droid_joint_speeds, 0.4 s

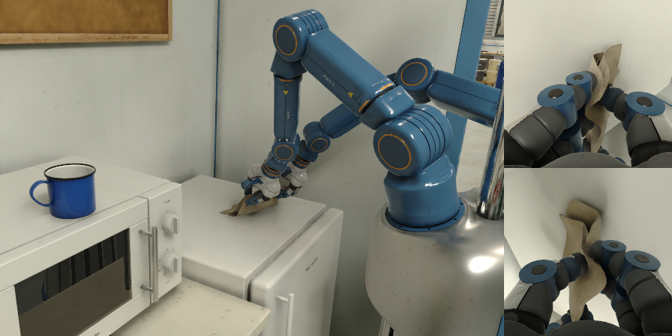R joints -28 80 12 70 -70 23 -127, 543 254 928, 39 33 -86, -71 -48 -51, 0, tips 0 -11 113, 16 10 115, -16 10 116. L joints 19 42 -5 119 37 -25 146, 477 355 928, 45 24 -86, 72 48 50, 0, tips 0 19 115, 17 0 116, -17 1 115. Torso joints 285. Camera -715 722 1426, 91 -27 -31, -27 -96 5

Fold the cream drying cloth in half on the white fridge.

[-0.43, -0.08, -0.74, 0.46, -0.52, -0.64, 1.12, 1.00, 0.000, 0.000, 0.000, 0.000, 0.000, 0.000, 0.000, 0.000, 0.000, 0.20, 0.16, 0.21, 0.26, -0.32, -0.47, 0.27, 1.00, 0.000, 0.000, 0.000, 0.000, 0.000, 0.000, 0.000, 0.000, 0.000, 0.000]
